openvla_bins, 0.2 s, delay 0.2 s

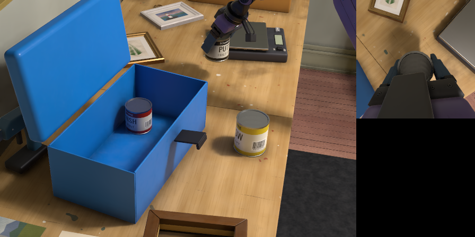R 114 -230 1806, -37 52 77, 68 -41 61, 76. Camera 1864, 2 -82 -57

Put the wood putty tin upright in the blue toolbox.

116 129 90 129 104 111 180
